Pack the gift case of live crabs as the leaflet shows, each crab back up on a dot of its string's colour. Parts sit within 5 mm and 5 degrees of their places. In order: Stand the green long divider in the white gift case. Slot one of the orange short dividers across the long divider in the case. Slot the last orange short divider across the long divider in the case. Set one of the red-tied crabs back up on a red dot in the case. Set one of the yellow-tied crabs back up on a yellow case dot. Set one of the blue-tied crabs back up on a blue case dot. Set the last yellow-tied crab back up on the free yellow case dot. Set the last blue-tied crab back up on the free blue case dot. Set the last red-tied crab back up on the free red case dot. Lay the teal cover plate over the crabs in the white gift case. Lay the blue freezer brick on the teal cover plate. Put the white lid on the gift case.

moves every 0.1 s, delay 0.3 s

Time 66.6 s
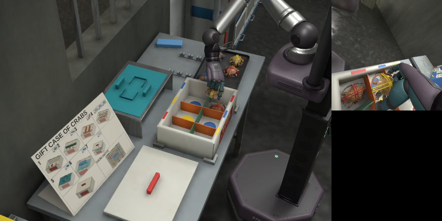C543 R559807612491600498529501404057t515498624i515595626m506545562r490542556l478542551e605724705

R480506441500496501500e459514453
R482510445500496500500
R484514451499497501500
R489515464
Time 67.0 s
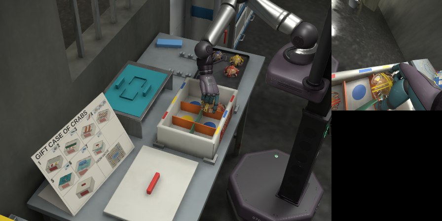C543 R551809590491600497534500406057t515498624i515595626m506545562r490542556l478542551e588726690

R494514479499499501500
R498509491
R500505497
hold
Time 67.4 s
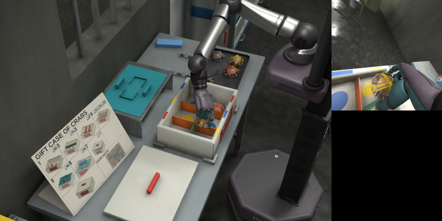C543 R545814574491600496537500407057t515498624i515595626m506545562r490542556l478542551e576732675

R501500500
hold
hold
hold
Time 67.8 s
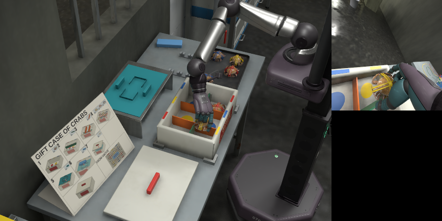C543 R544816573490599496537500407057t515498624i515595626m506545562r490542556l478542551e575734672

hold
hold
R502498501t501510501i500491501r500501500
R503498501
hold
R502499501
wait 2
R501506501500499500500
